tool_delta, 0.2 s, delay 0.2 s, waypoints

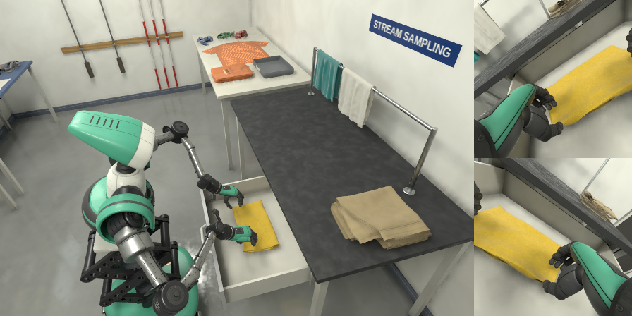R -39 1137 819, 12 98 14, 96 -15 24, 35, tips 15 22 124, 21 72 125, 4 72 126, -12 72 121, -27 74 109. L -89 1137 1037, 17 98 -7, -96 15 -22, 34, tips 15 -22 124, 21 -72 125, 4 -71 125, -12 -72 121, -27 -74 109. Base. Camera 1830, -4 62 78, 100 7 0

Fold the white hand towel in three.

R503522437500499500501t500500500i500501500m500500499r500500500l500500500 L500482436501500501501t500501500i500500500m500500500r500500500l500500500 B500500500
